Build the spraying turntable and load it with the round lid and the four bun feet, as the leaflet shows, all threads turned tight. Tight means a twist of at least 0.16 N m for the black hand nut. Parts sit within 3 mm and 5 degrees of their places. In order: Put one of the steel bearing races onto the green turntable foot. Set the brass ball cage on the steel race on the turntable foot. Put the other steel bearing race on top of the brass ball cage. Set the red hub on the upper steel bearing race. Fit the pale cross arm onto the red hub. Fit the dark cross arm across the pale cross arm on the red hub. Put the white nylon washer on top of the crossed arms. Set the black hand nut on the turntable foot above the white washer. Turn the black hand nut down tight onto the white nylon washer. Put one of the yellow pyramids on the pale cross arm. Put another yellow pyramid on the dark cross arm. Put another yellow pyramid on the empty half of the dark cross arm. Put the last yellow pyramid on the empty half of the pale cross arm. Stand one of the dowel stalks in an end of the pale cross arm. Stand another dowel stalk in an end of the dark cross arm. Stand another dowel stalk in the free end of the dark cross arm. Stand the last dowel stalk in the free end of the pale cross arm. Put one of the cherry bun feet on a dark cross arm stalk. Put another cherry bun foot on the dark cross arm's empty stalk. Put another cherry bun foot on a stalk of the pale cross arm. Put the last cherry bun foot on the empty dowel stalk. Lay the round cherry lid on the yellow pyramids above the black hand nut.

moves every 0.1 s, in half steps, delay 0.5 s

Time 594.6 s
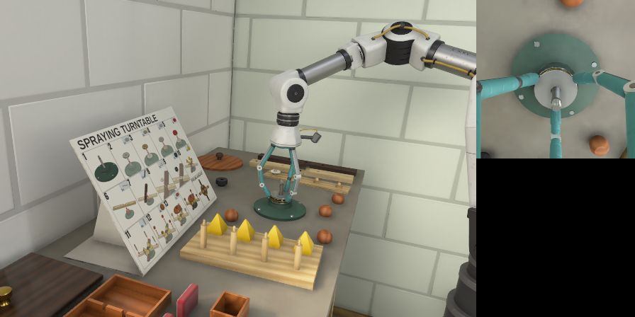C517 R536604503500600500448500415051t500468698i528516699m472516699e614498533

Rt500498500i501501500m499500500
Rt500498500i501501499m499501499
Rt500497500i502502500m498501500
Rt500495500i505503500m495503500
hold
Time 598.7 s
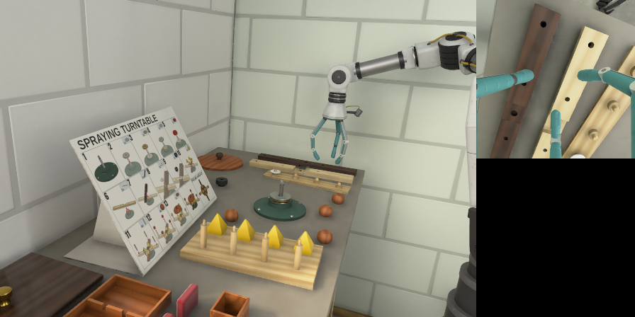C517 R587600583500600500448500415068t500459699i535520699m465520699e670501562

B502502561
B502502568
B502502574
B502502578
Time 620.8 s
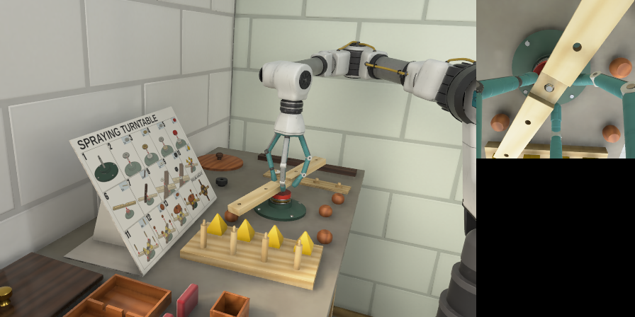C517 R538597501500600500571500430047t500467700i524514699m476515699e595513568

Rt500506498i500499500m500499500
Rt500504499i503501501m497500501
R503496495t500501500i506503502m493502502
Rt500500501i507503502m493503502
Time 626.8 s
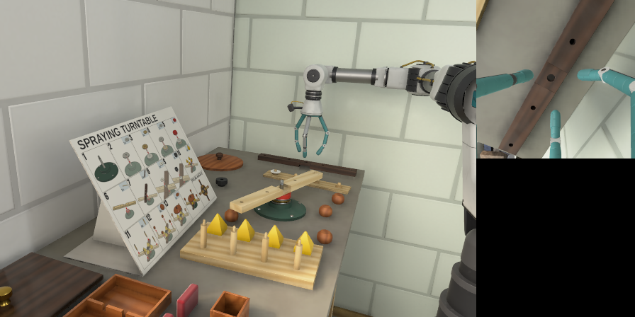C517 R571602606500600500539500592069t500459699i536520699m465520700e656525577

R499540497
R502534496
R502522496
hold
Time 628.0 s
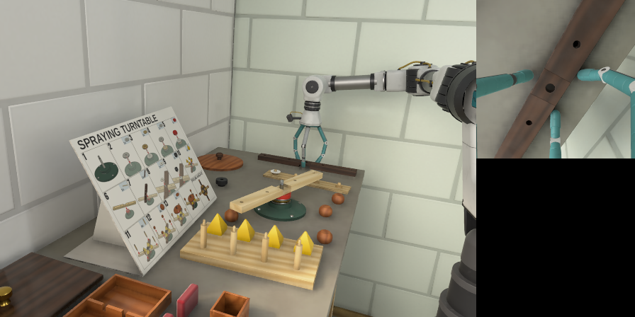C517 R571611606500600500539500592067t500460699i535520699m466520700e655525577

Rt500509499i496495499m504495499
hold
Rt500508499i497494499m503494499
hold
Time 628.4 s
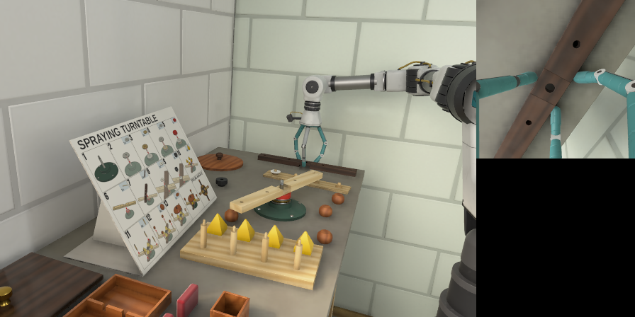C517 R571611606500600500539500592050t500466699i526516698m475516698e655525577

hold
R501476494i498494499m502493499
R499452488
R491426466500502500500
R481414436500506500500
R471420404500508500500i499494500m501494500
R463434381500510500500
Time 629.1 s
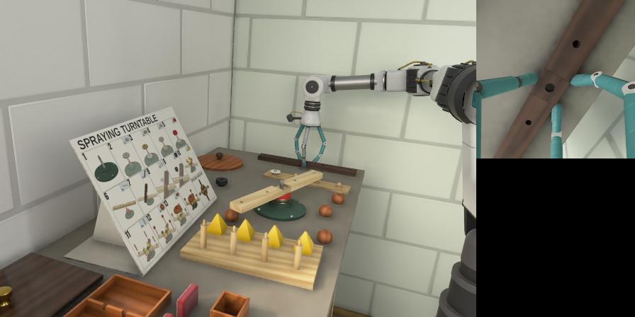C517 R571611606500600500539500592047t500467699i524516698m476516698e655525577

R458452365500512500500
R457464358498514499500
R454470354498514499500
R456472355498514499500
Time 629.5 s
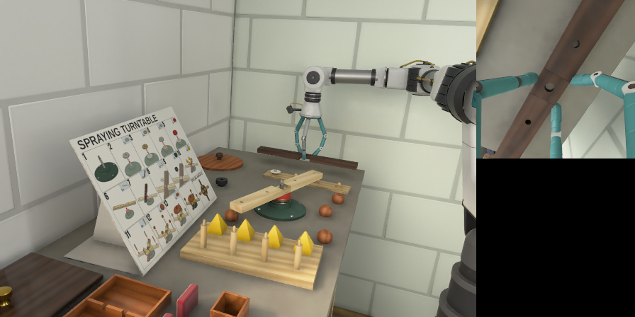C517 R568600598500600500541500591047t500467699i524515698m476515699e656524577

R454474354500514500500
R454474354500514500500e425482506
R454474354500512500500
R454474354498512499500
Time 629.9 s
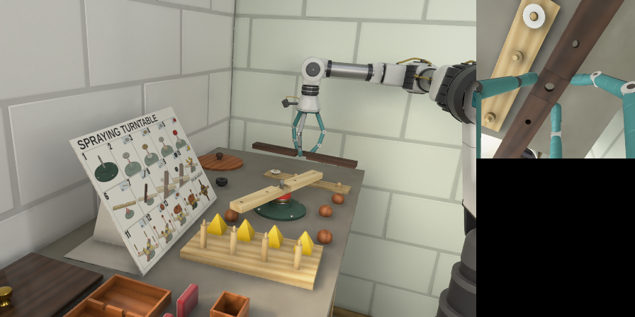C517 R561593577500600500547500588048t500467699i524515699m476515699e651523578

R456476355498514499500
R456476355497514501500e399464490
R456474355499514502500e395458481
R456472355499514502500e388454473
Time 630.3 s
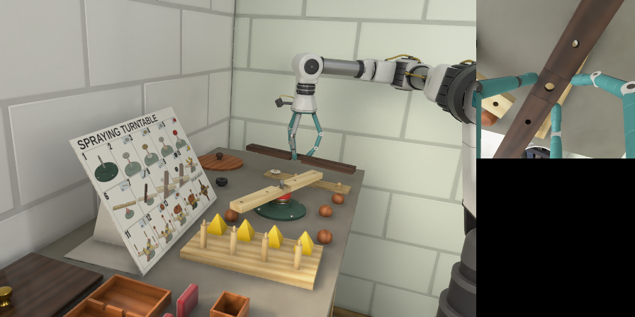C517 R554590554500600501554499584048t500467699i524515699m476515699e639520578

R459476359500512500500
R460482369498512499500
R468494393498510499500
R476504420
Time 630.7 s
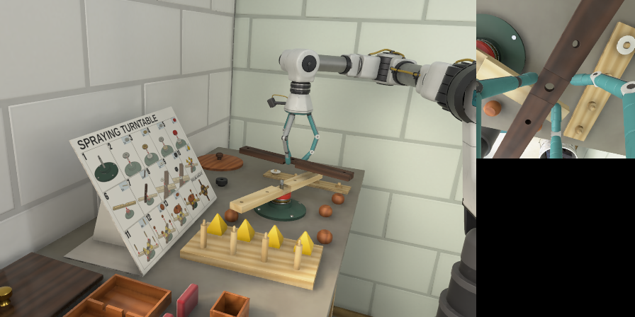C517 R546586531500600500560500580048t500467699i524515699m476515699e622515577

R488508453499504502500
hold
R500500491
hold
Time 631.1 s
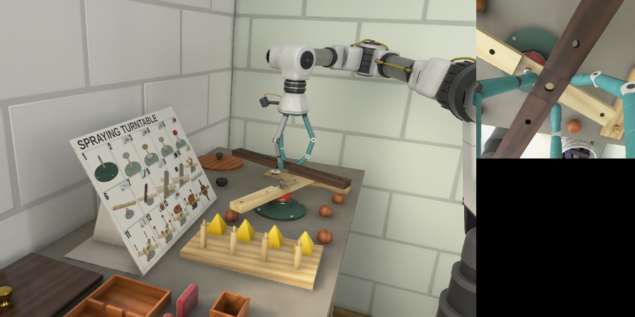C517 R539584510501600500565499576048t500467699i524515699m476515699e603510571

hold
hold
R503498499
R504502500
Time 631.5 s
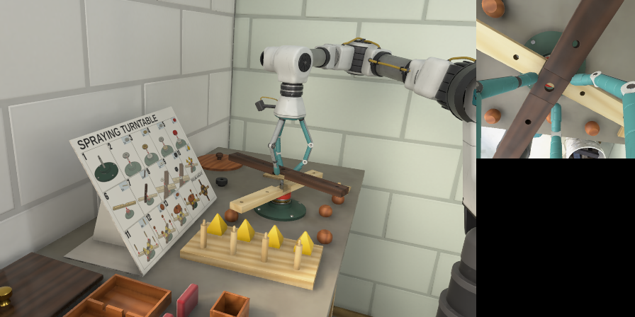C517 R537585505500600500567500575048t500467699i524515699m476515699e598510569

R504510500
R503516499
R503522499
R502524496
R502524496e502504501
R502524496
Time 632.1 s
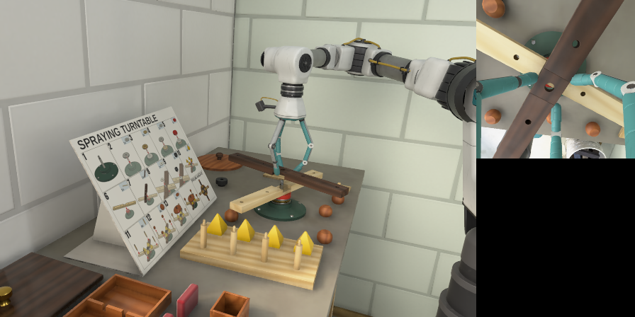C517 R538586505500600500567500575048t500467699i524515699m476515699e599510569

R501524498
R501524498
R501518498
hold
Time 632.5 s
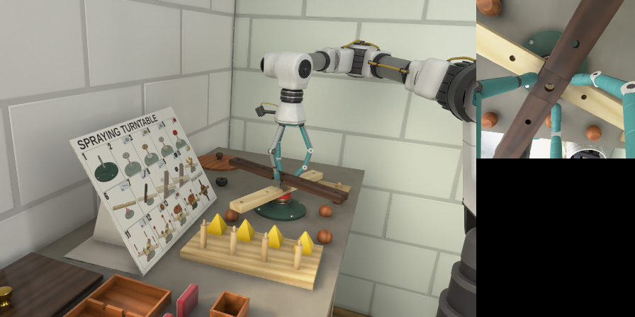C517 R538589505500600500567500575048t500467699i524515699m476515699e599511569

hold
hold
hold
Rt500504499i500497499m501497499
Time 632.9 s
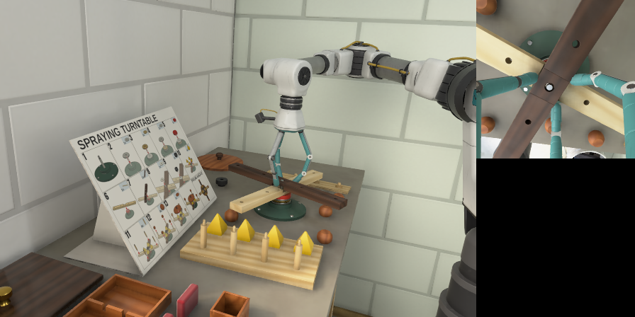C517 R538594505500600500567500575048t500467699i524515699m476515699e598512569

Rt500501500i500500501m500500501
Rt500499500i501500500m499500500
Rt500498500i502501500m498501500
Rt500498500i502501499m497501499
Rt500495500i506503500m493504500
Ri507503500m492504500
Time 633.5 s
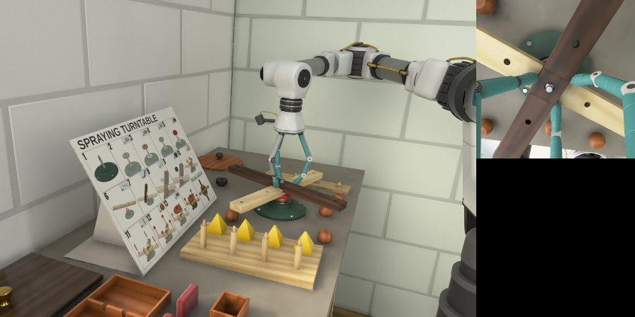C517 R538595505500600500567500575048t500466699i525515699m476515699e598513569

Rt500498500m494502500
hold
hold
hold
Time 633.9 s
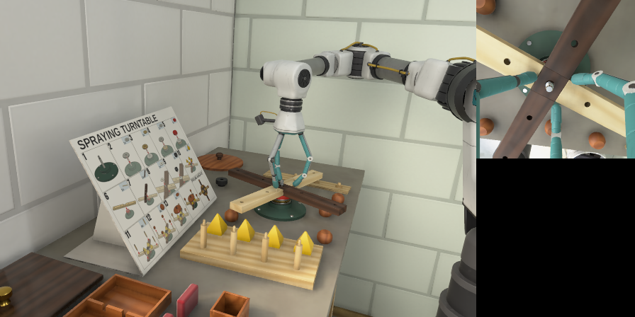C517 R538595505500600500567500575055t500463699i528517699m472517699e598513569

hold
R503478499t500505500i496498500m504498500
R503460508
R503448538t500505500m504498500
R502450573t500505500i497498500m504498500
R503470607t500501500i500499500m501500500
R505490629t500505499i494496499m506496499
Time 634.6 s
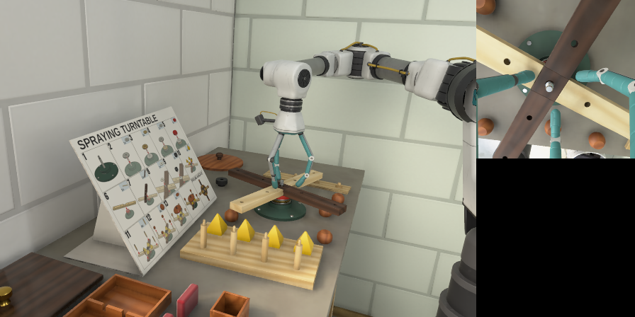C517 R538595505500600500567500575064t500461699i533519699m466519699e598513569

R505508638t500501500i499499500m501499500
R505516642t500503500i497499500m503498500
R505520642t500499501i501501501m499500501
R505520642
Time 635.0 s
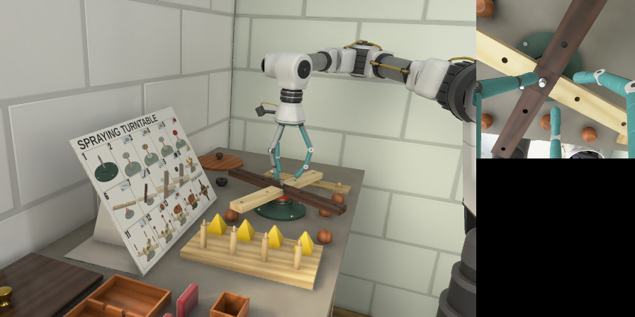C517 R538588512500600500567500575052t500468699i528517699m472517699e605512572

R505522642t500499500
R506524641
R504530635
R504536622
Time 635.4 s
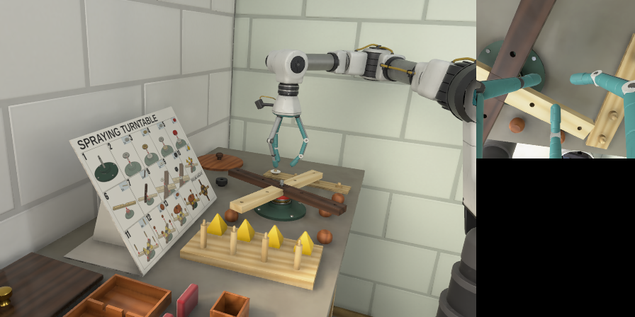C517 R538589534500600499567501575046t500471699i526515699m474515699e618515576

R505542590e514506503
R503542558
R503530529
hold
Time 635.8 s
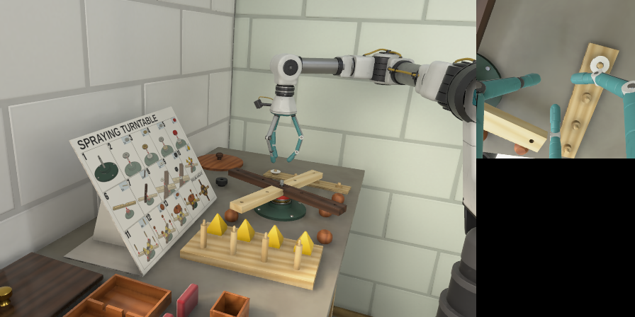C517 R539593557500600499567500575048t500470699i527515699m473515700e626518578

hold
hold
hold
R499510497
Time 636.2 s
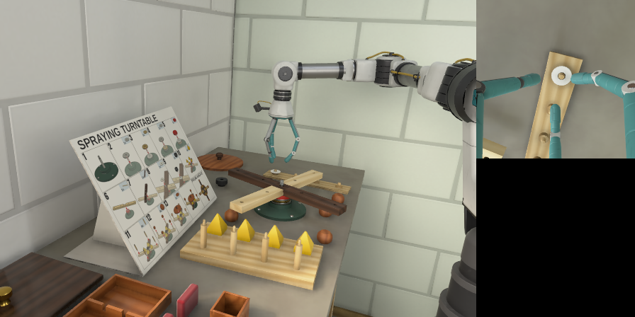C517 R539600571500600499567500575048t500470699i527515699m473515700e628519578

R496522498
R495536497
R495544497
R496542498
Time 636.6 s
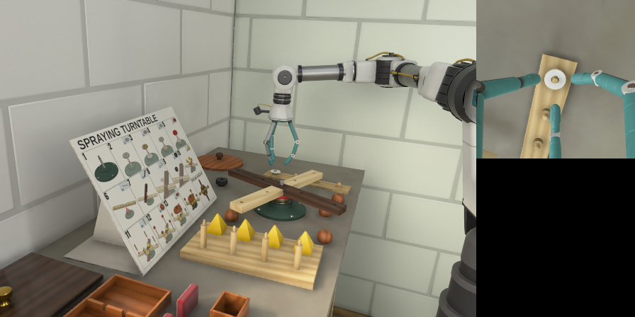C517 R539601573500600500567500575048t500470699i527515699m473515700e628519578

R501538498
R501524498
hold
hold
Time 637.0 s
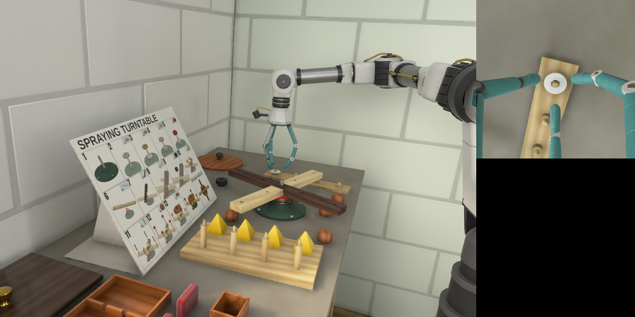C517 R538606572500600500567500575048t500470699i527515699m473515700e626520578

hold
R502496496
R502492496t500503500i498498500m503499500
Rt500505500i496497500m504498500
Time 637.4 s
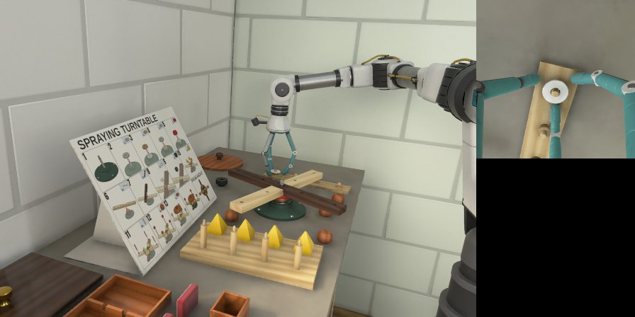C517 R538611573500600500567500575048t500470699i526516699m473515699e626521578

Rm504498500
Rt500505500i496498500m504498500
R501494498t500505500i496498500m504498500
Ri496498500m504498500
Rt500503499i495497499m505497499
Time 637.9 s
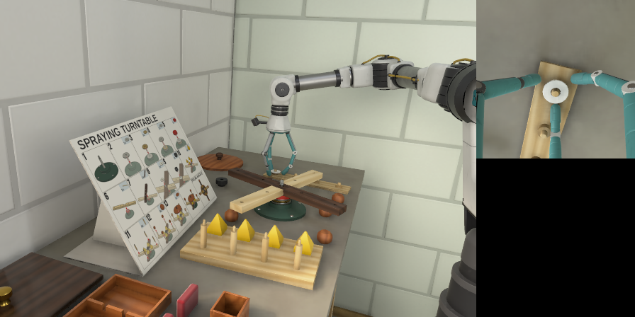C517 R538611572500600500567500575043t500473699i525514699m475514699e626521578

Rt500507498i491495497m510494497
Rt500505498i493496497m509495497
Rt500505499
Ri493497498m509495497
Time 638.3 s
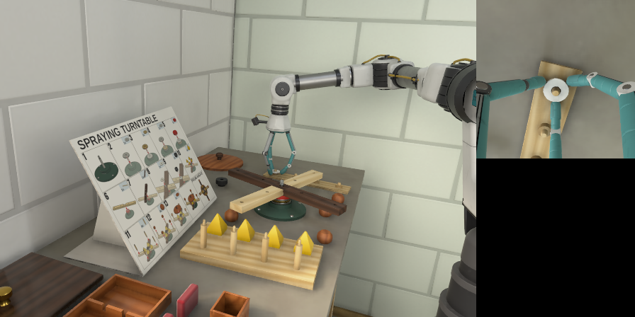C517 R538610573500600500567500575033t500479699i520512699m479512700e626521578

hold
hold
R502480496t500506498m510495497
R502460492i492496498m510494497
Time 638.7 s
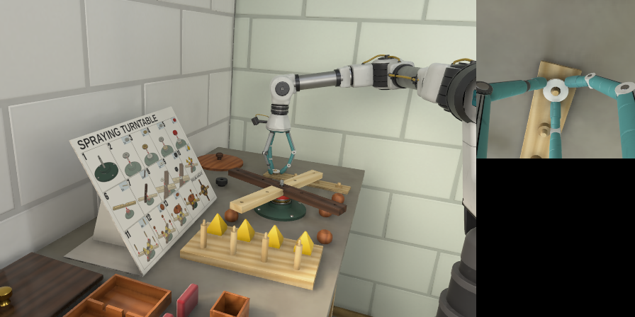C517 R538610573500600500567500575030t500480699i519510698m480511699e626521578

R502436470
R501424442i491496498
R499428407
R498440379m511493497e479480498
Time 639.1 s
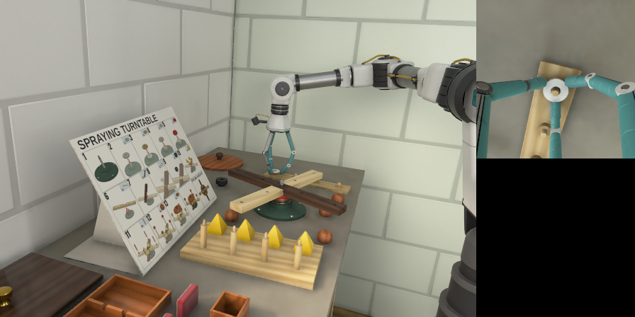C517 R538610573500600500567500575030t500480699i519510698m480511699e626521578

R499454360
R499462351t500507498i490496497m511493496
R501466347m512493496
R499468346i490495497
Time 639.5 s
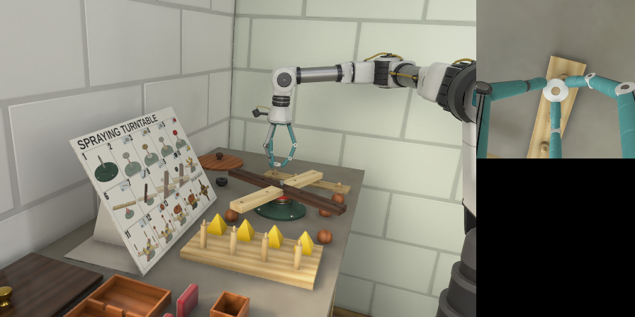C517 R538600566500600500567500575030t500480698i518510699m480511699e626519578

R498468348e429480481
R498470348e421472475
R498472352
R500476362
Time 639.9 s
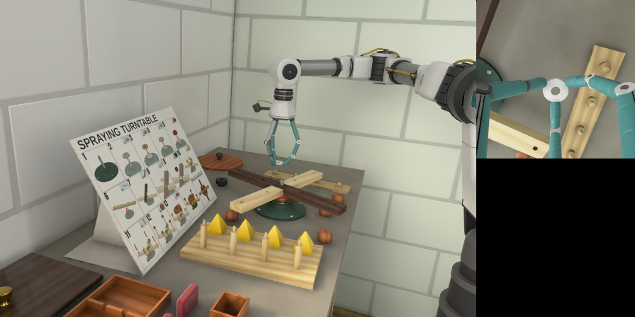C517 R537593543500600500567500575029t500480698i518511699m480511699e619516576

R501490386
R501502415
R502508449
hold
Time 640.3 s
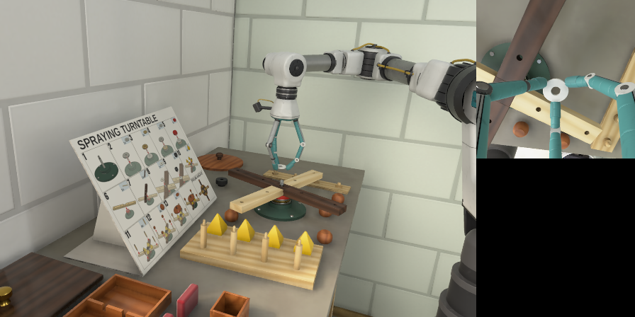C517 R536589522500600500567500575029t500480698i518510699m480511699e610513574

hold
hold
hold
R500500500
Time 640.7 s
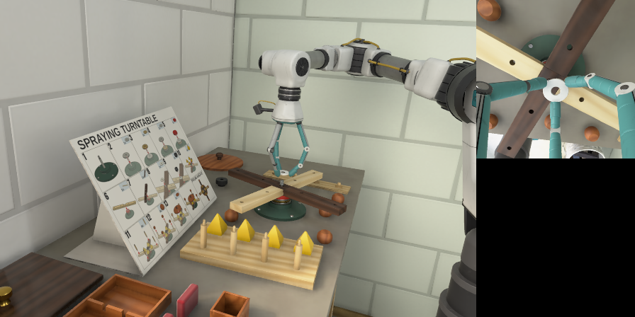C517 R536588504500600500567500575029t500480698i518510699m480511699e597510568

R498502499
R498512499
R499520497
R501526498
R501528498
R501520498
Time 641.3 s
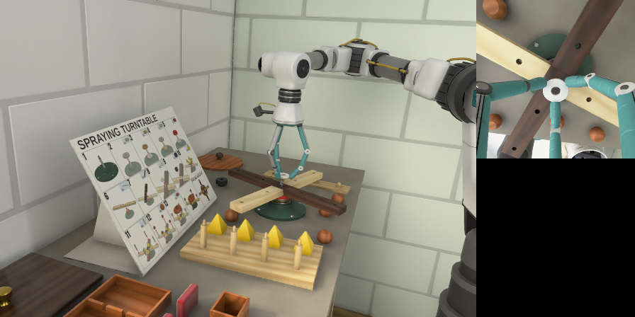C517 R536589503500600500567500575029t500480698i518510699m480511699e596510568

hold
hold
hold
hold
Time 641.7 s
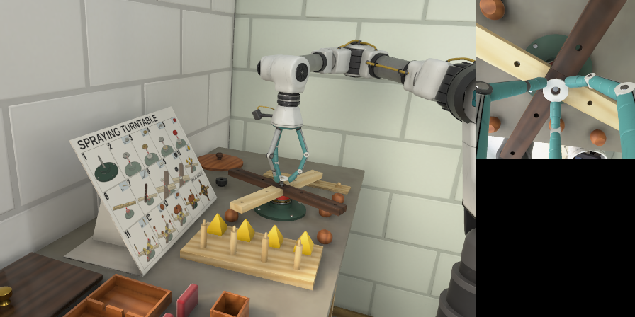C517 R536592503500600500566500575029t500480698i518510699m480511699e596511568

Rt500503499i495498498m507497498
Rt500499500i500500501m500500501
Ri501500500m499500500
Rt500499500i501501500m499501500
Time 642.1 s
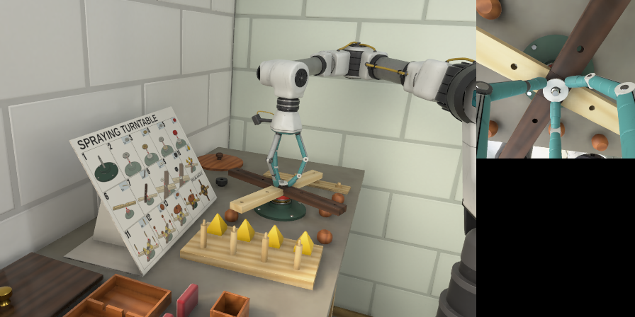C517 R536594503500600500567500575029t500480698i518510699m480511699e596513568

Rt500498500i502501499m498501499
Rt500497500
Rt500494500i505503500m496502500
Rt500494501
hold
